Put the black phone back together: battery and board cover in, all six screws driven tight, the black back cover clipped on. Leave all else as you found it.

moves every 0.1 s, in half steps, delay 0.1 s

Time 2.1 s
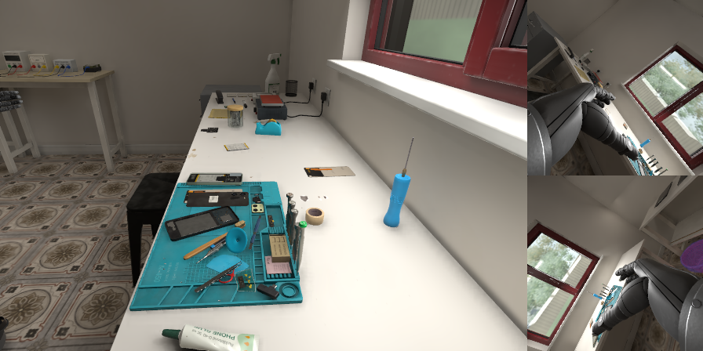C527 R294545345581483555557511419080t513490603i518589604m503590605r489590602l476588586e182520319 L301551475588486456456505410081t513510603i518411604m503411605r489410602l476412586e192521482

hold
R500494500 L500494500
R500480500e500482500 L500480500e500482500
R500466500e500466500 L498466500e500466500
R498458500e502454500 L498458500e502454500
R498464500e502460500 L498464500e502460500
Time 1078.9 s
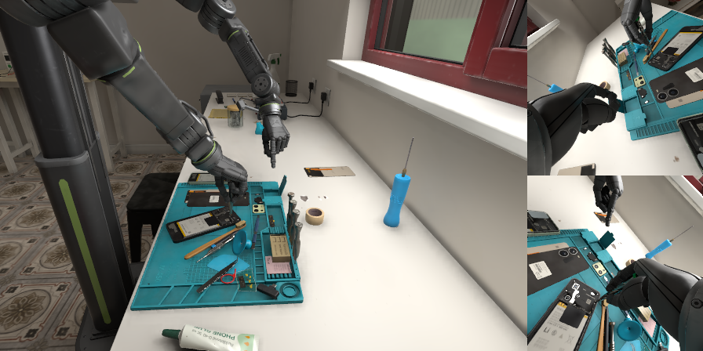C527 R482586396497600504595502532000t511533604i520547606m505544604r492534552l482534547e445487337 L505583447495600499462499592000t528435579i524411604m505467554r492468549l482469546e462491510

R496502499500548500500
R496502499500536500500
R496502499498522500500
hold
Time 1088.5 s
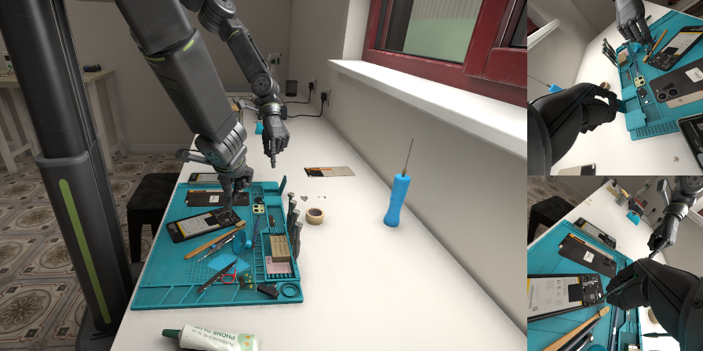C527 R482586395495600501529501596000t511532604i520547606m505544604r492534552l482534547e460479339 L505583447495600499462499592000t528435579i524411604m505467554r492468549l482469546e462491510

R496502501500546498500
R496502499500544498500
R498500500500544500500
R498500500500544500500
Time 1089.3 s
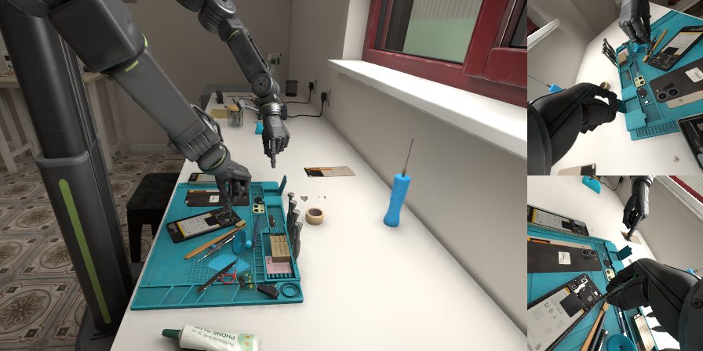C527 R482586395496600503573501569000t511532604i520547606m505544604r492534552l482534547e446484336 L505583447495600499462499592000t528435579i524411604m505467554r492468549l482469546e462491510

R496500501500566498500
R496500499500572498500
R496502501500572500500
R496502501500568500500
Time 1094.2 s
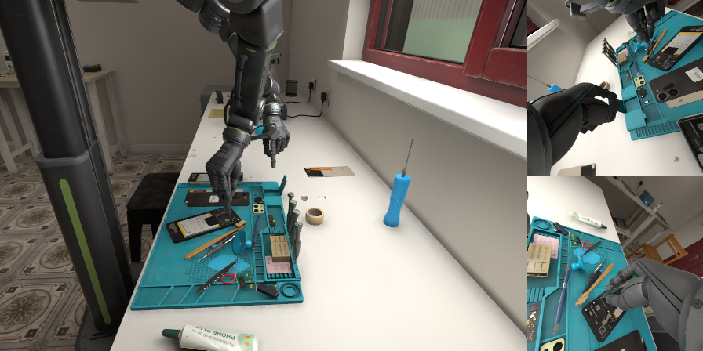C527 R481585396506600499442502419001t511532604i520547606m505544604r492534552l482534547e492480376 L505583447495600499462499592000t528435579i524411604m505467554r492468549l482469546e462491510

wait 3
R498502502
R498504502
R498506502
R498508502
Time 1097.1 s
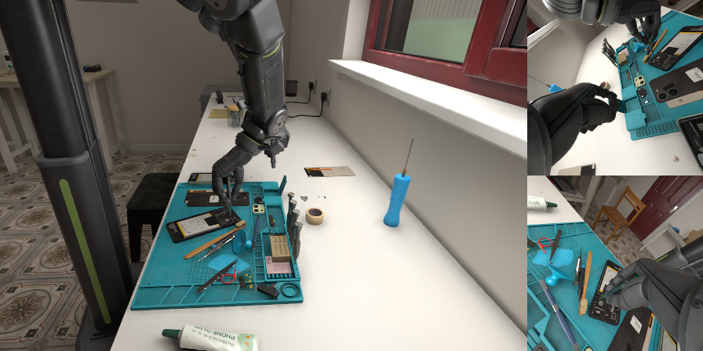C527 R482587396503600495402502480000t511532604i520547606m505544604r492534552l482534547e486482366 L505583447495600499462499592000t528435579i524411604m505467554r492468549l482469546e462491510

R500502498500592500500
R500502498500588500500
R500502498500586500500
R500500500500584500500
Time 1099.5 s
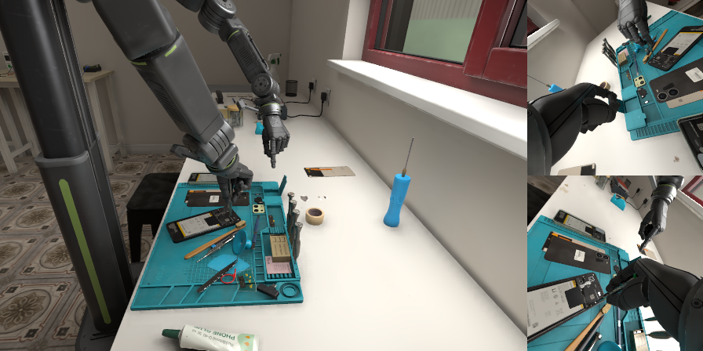C527 R482587395494600501550502587001t511532604i520547606m505544604r492534552l482534547e455481338 L505583447495600499462499592000t528435579i524411604m505467554r492468549l482469546e462491510

R496500501500562498500
R498500502500570498500
R498502502500578500500
R496500499500580500500
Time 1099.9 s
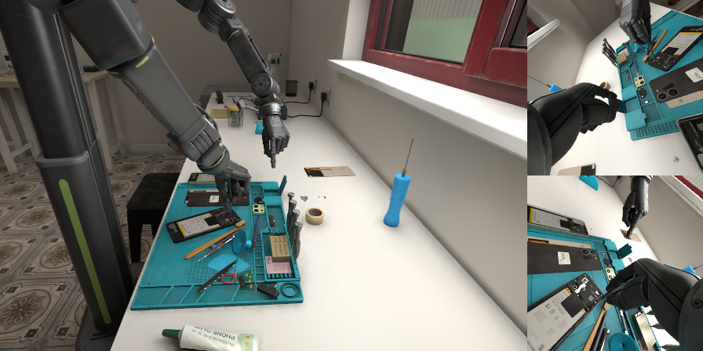C527 R481587396495600503576502565001t511532604i520547606m505544604r492534552l482534547e448484337 L505583447495600499462499592000t528435579i524411604m505467554r492468549l482469546e462491510

R496500499500578500500
R496500499498570498500
R498500502498562498500
R498500502498550500500
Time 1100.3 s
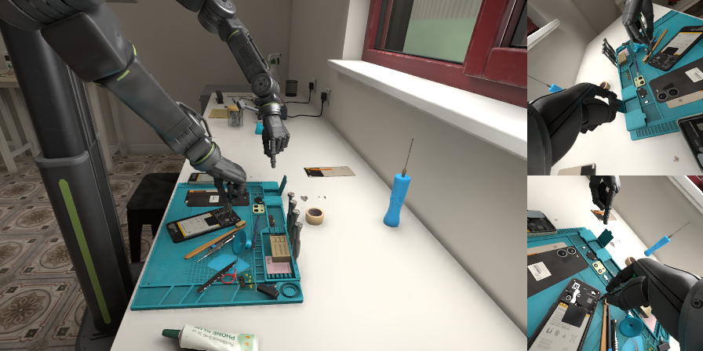C527 R481587396496600505596502528001t511532604i520547606m505544604r492534552l482534547e442489338 L505583447495600499462499592000t528435579i524411604m505467554r492468549l482469546e462491510

R496500501500536500500
R496502501500522500500
hold
hold
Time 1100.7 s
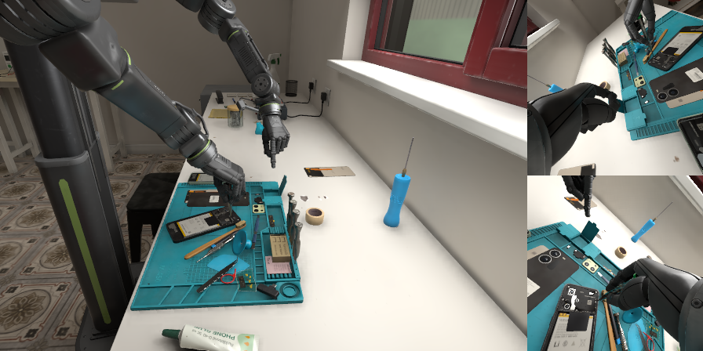C527 R481587396497600506600502509001t511532604i520547606m505544604r492534552l482534547e440491339 L505583447495600499462499592000t528435579i524411604m505467554r492468549l482469546e462491510

R498500500
hold
hold
hold
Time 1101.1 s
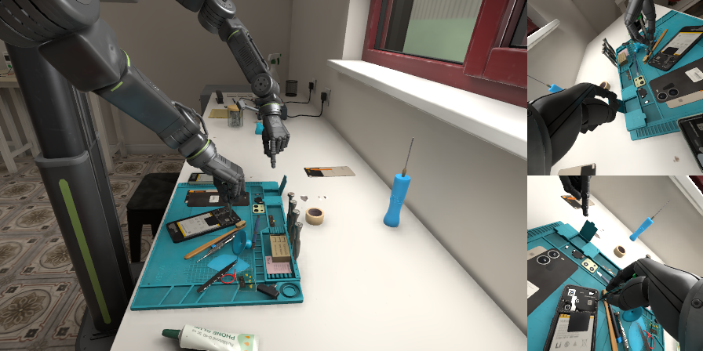C527 R481587396497600505600502508001t511532604i520547606m505544604r492534552l482534547e440491339 L505583447495600499462499592000t528435579i524411604m505467554r492468549l482469546e462491510

hold
hold
R500498502
R500494502
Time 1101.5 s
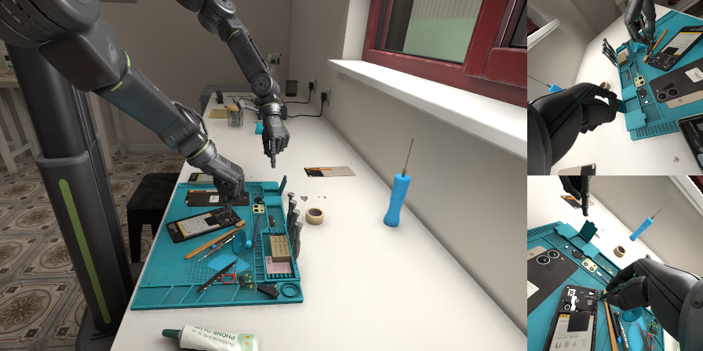C527 R481587396497600505600502508001t511532604i520547606m505544604r492534552l482534547e440491339 L505583447495600499462499592000t528435579i524411604m505467554r492468549l482469546e462491510

R500488502
R498484500500498500500
R498486500500482500500
R496492499500464500500
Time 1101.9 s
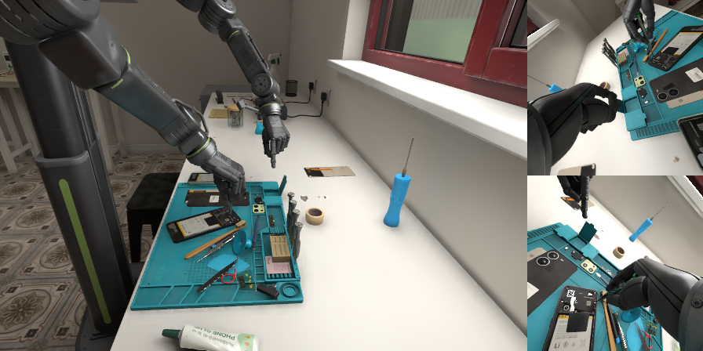C527 R481585396497600505599502510001t511532604i521547606m505544605r492534552l482534547e441490338 L505583447495600499462499592000t528435579i524411604m505467554r492468549l482469546e462491510

R498496502500448500500
R498498500500438500500
R498498502500430500500
R498498500500422500500
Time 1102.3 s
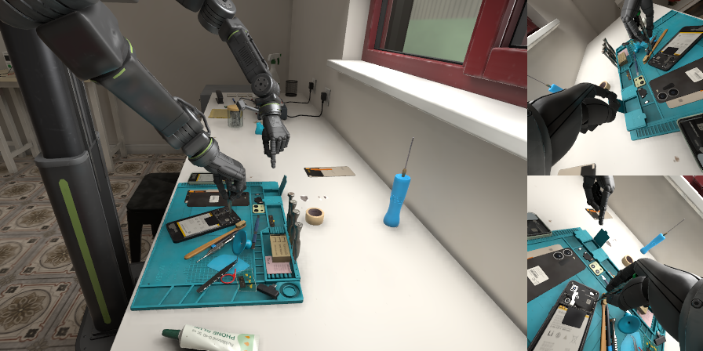C527 R481585396496600504591502540001t511532604i521547606m505544605r492534552l482534547e444485336 L505583447495600499462499592000t528435579i524411604m505467554r492468549l482469546e462491510

R500498500500414500500
R500498502500406500500
R500498502502396500500
R500498502502390500500
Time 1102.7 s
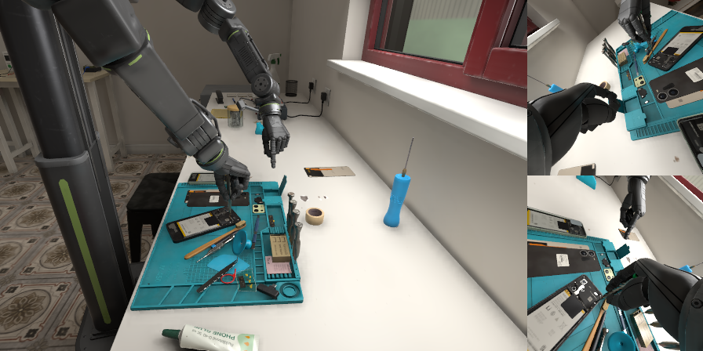C527 R481585396494600501560502580001t511532604i521547606m505544605r492534552l482534547e452481336 L505583447495600499462499592000t528435579i524411604m505467554r492468549l482469546e462491510

R502498500500380500500
R503498496498372500500e617468557
R503496494496362499500
R501498494496356501500
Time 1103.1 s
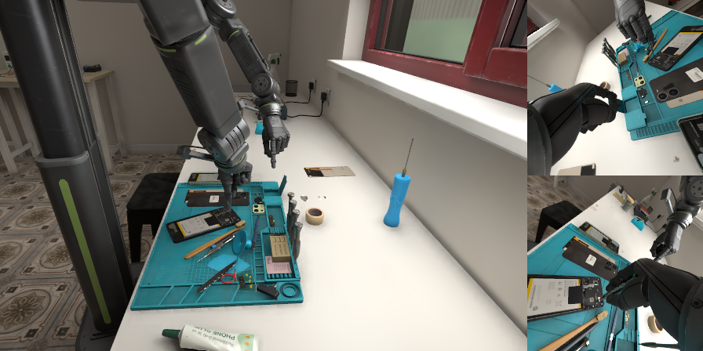C527 R481585397496600499496501600001t511532604i520547606m505544605r492534552l482534547e470476344 L506583447495600499462499592000t528435579i524411604m505467554r492468549l482469546e462491510

R501498496496352501500
R500498498496352501500e570510580
R500498500496354499500e557516576
R498500500496356499500
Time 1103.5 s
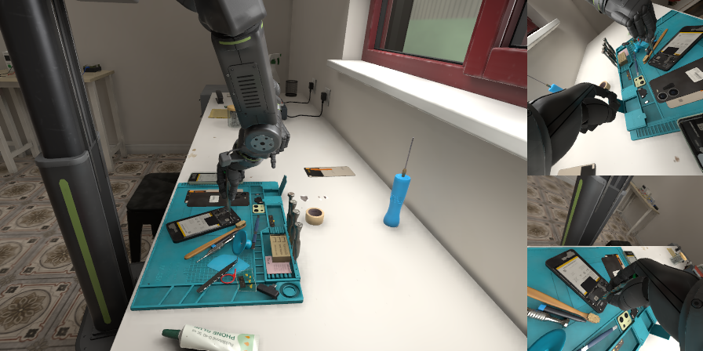C527 R481585396498600495425502566001t511532604i520547606m505544605r492534552l482534547e482476355 L506583447495600499462499592000t528435579i524411604m505467554r492468549l482469546e462491510

R498500502496362497500e541518571
R500498502496370497500e532520564
R497498504496380497500
R497500504498388500500e517520547
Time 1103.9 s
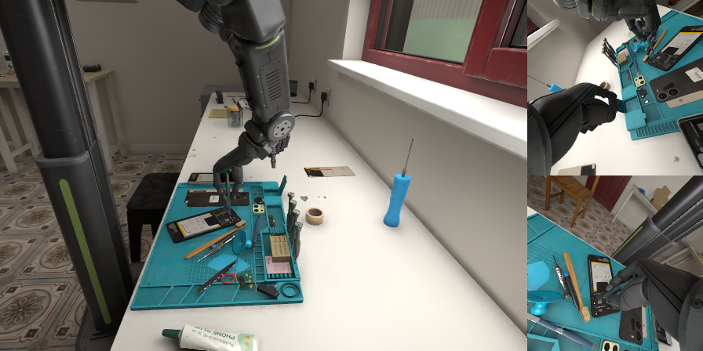C527 R481585395503600495400503498001t511532604i520547606m505544605r492534552l482534547e487479365 L506583447495600499462499592000t528435579i524411604m505467554r492468549l482469546e462491510

R497500506498398500500
R497500506498408500500
R497498504500418498500
R497498504500426498500
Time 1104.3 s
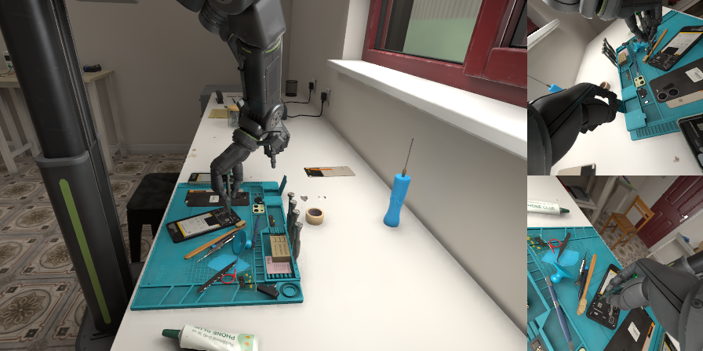C527 R481585396506600497415503447001t511532604i520547606m505544605r492534552l482534547e490480371 L506583447495600499462499592000t528435579i524411604m505467554r492468549l482469546e462491510

R498498502500432498500
R496500501500438498500
R496500501500456500500
hold
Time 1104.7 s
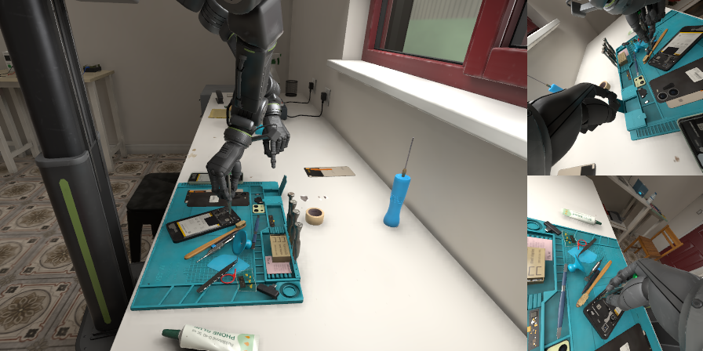C527 R481585396507600500439504421001t511532604i520547606m505544605r492534552l482534547e492480375 L506583447495600499462499592000t528435579i524411604m505467554r492468549l482469546e462491510

hold
hold
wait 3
R500500500
R500504500
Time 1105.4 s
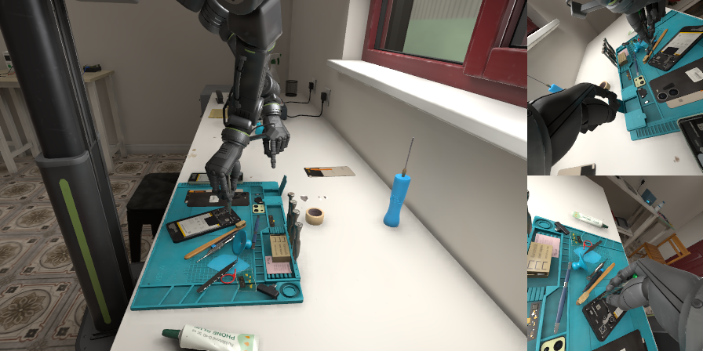C527 R481585396507600500442504419001t511532604i520547606m505544605r492534552l482534547e492480376 L506583447495600499462499592000t528435579i524411604m505467554r492468549l482469546e462491510

R500508500
R498508502
R498506502
hold
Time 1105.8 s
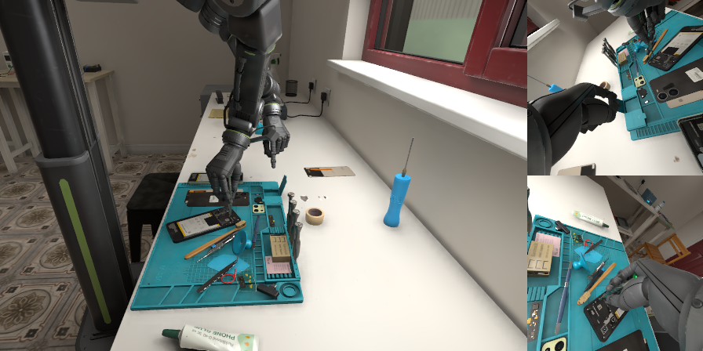C527 R482586396507600500442504419001t511532604i520547606m505544605r492534552l482534547e492481376 L506583447495600499462499592000t528435579i524411604m505467554r492468549l482469546e462491510

hold
hold
hold
hold
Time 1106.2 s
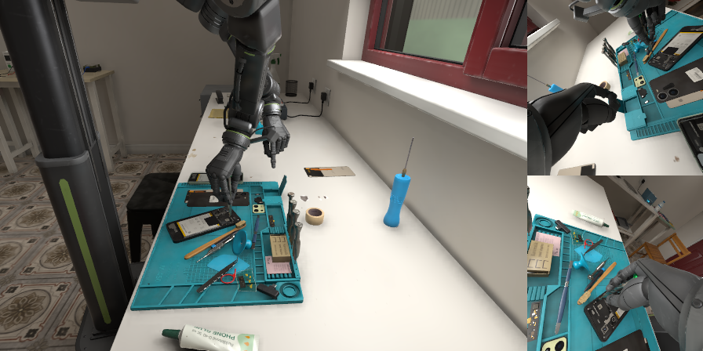C527 R482587396507600500442504419001t511532604i520547606m505544604r492534552l482534547e492481376 L505583447495600499462499592000t528435579i524411604m505467554r492468549l482469546e462491510

hold
hold
hold
hold
R498500502
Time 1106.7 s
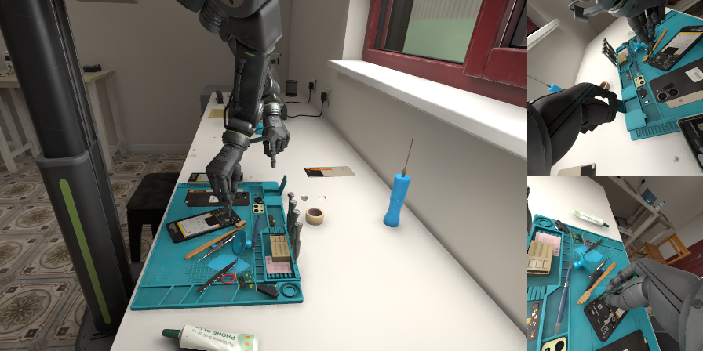C527 R482587396507600500442504419001t511532604i520547606m505544604r492534552l482534547e492481376 L505583447495600499462499592000t528435579i524411604m505467554r492468549l482469546e462491510

R498502502
hold
R498502502500508500500
R498502502500516500500
R498502502500530500500
R500502502500544500500
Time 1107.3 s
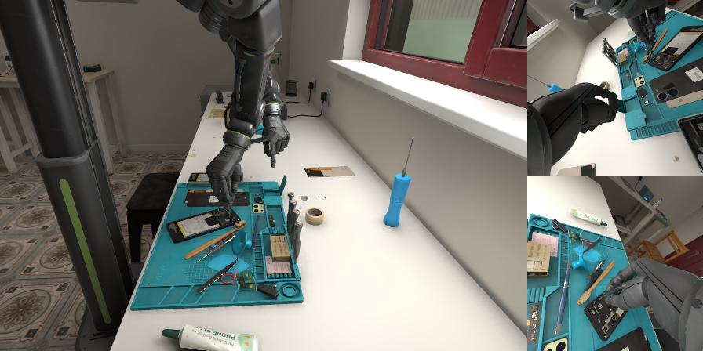C527 R482587396507600499436504423001t511532604i520547606m505544604r492534552l482534547e491482376 L505583447495600499462499592000t528435579i524411604m505467554r492468549l482469546e462491510

R500502500500562500500
R500502500500574498500
R500502500498586500500
R500502500500590500500
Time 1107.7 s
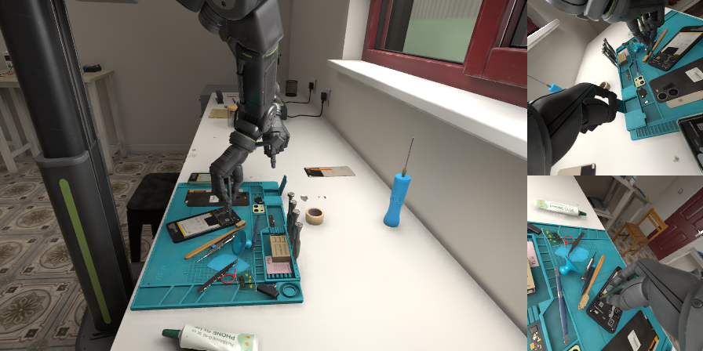C527 R482587396506600497413504451001t511532604i520547606m505544604r492534552l482534547e489482371 L505583447495600499462499592000t528435579i524411604m505467554r492468549l482469546e462491510

R500502500500592500500
R500502500500592500500
R500500500500588500500
R500500500500586500500
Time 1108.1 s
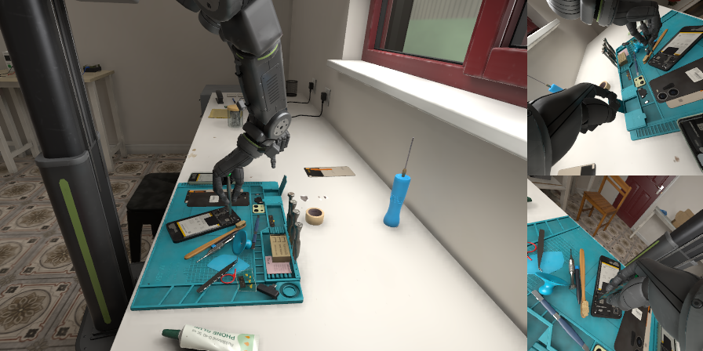C527 R482587396504600494400504499001t511532604i520547606m505544604r492534552l482534547e485483364 L505583447495600499462499592000t528435579i524411604m505467554r492468549l482469546e462491510

R500500500500584500500
R500500500500584500500e476494462
R500500500500582500500
R500500500500580498500
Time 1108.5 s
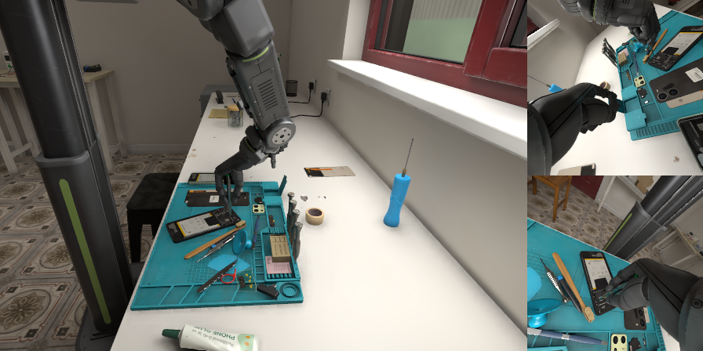C527 R482587396500600492410503544001t511532604i520547606m505544604r492534552l482534547e481482358 L505583447495600499462499592000t528435579i524411604m505467554r492468549l482469546e462491510

R500500500500578498500
R498500498500578500500
R498500500500576500500
R498500500500574500500
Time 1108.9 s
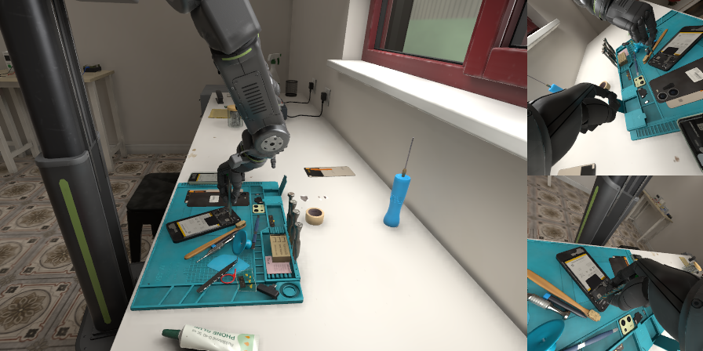C527 R482587396497600493436504577001t511532604i520547606m505544604r492534552l482534547e476481351 L505583447495600499462499592000t528435579i524411604m505467554r492468549l482469546e462491510

R498500500500572498500
R498500498500572498500
R498500500500570500500
R498500500502566500500
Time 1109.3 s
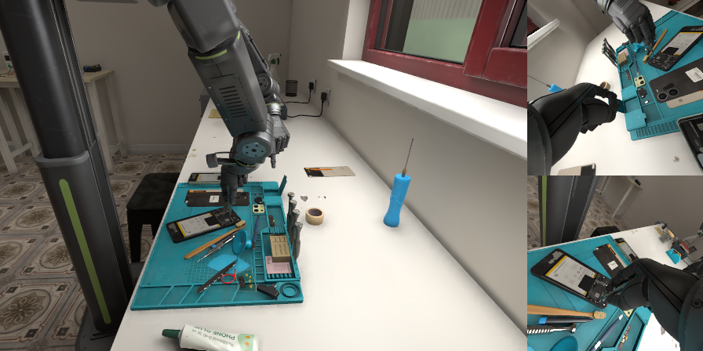C527 R482587396495600494471504595001t511532604i520547606m505544604r492534552l482534547e471479346 L505583447495600499462499592000t528435579i524411604m505467554r492468549l482469546e462491510

R498500500502564500500
R498500500500560500500
R498500500500558500500
R496500499500556500500
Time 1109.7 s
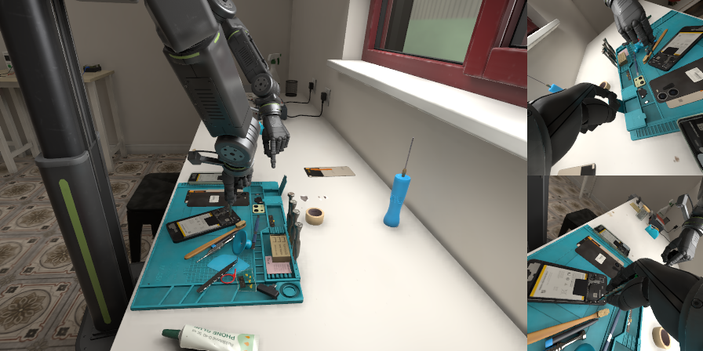C527 R482587396493600496504504600001t511532604i520547606m505544604r492534552l482534547e466479343 L505583447495600499462499592000t528435579i524411604m505467554r492468549l482469546e462491510

R496500499500554498500
R496500499500554498500
R498500502500552500500
R498500502500554500500
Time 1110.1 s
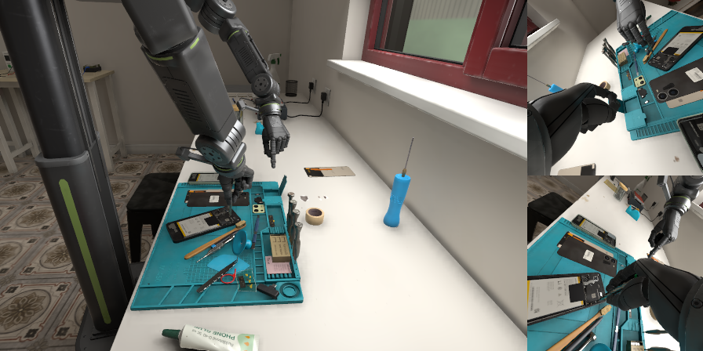C527 R482587396493600499533504594001t511532604i520547606m505544604r492534552l482534547e462479340 L505583447495600499462499592000t528435579i524411604m505467554r492468549l482469546e462491510

R498500500500556500500
R496500499500558500500
R498500500500564500500
R498500502500570500500
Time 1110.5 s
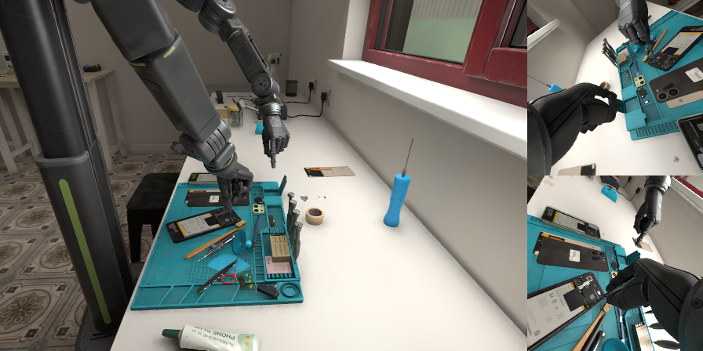C527 R482587395492600501561504579001t511532604i520547606m505544604r492534552l482534547e456481338 L505583447495600499462499592000t528435579i524411604m505467554r492468549l482469546e462491510

R498500502500574498500
R496500501498574498500e473522502
R496500501500572498500
R498500502500570500500
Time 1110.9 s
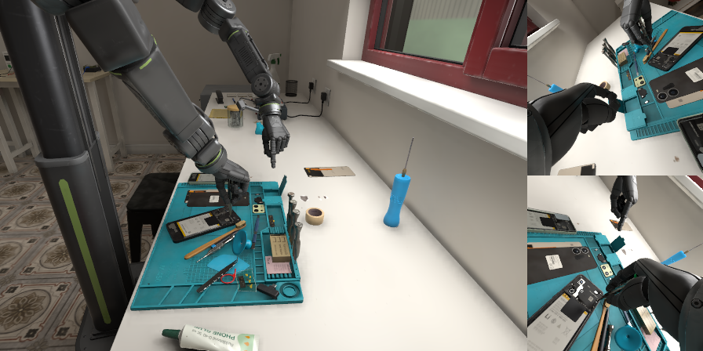C527 R482587396493600504587504550001t511532604i520547606m505544604r492534552l482534547e451484337 L505583447495600499462499592000t528435579i524411604m505467554r492468549l482469546e462491510

R496500501500566500500
R496500501500560500500
R496500501498550500500
R498500502498538500500
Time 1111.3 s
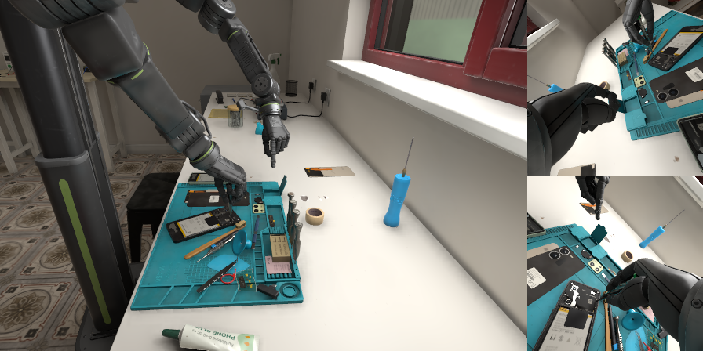C527 R481587396495600506598504518001t511532604i520547606m505544604r492534552l482534547e448487339 L505583447495600499462499592000t528435579i524411604m505467554r492468549l482469546e462491510

hold
hold
R498500502500504498500
hold
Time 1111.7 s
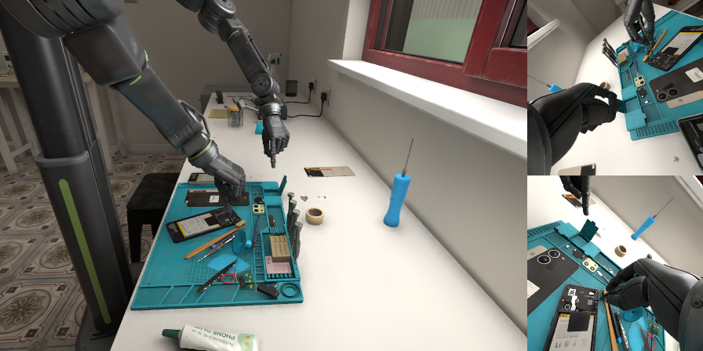C527 R481587396495600506600504508001t511532604i520547606m505544604r492534552l482534547e447489339 L505583447495600499462499592000t528435579i524411604m505467554r492468549l482469546e462491510

hold
hold
hold
hold
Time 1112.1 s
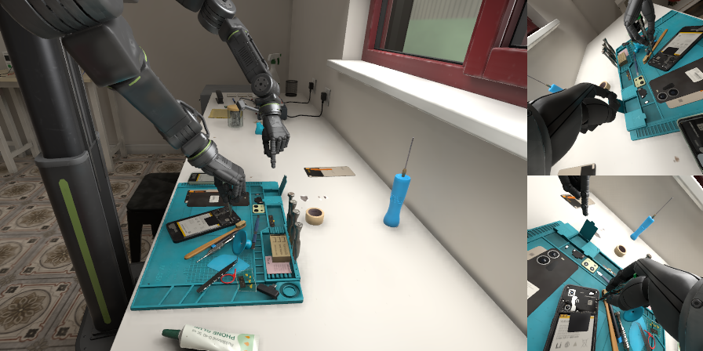C527 R481587396496600506600504508001t511532604i520547606m505544604r492534552l482534547e447489339 L505583447495600499462499592000t528435579i524411604m505467554r492468549l482469546e462491510

R498498500
R498494500
R498488502
R498484502500496500500
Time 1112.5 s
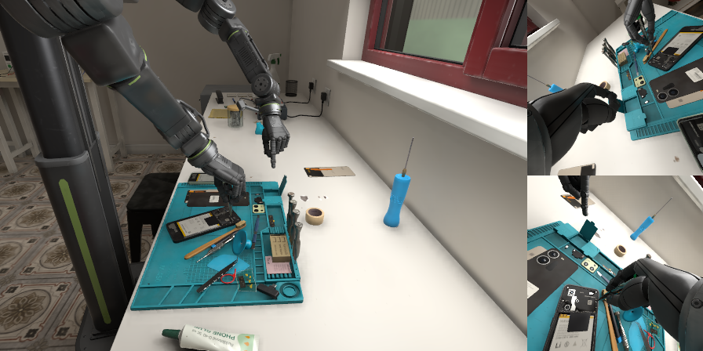C527 R481586396496600506600504508001t511532604i521547606m505544605r492534552l482534547e447489339 L505583447495600499462499592000t528435579i524411604m505467554r492468549l482469546e462491510

R498486502500482500500
R498492502500464500500
R498496500500448500500
R498498500500438500500
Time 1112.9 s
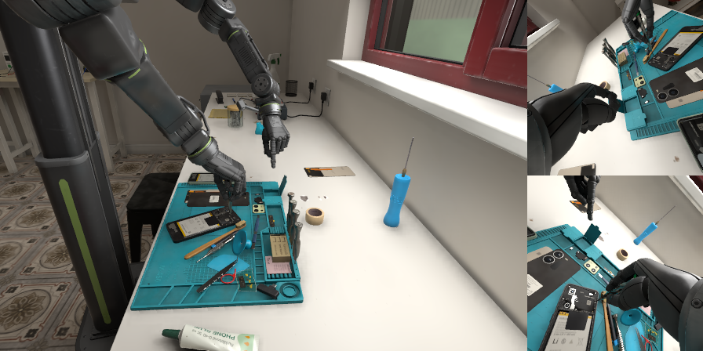C527 R481585396495600505597504523001t511532604i520547606m505544605r492534552l482534547e448486338 L505583447495600499462499592000t528435579i524411604m505467554r492468549l482469546e462491510

R498498500500430500500
R500498500500424500500
R500500500500414502500
R500500502500406502500
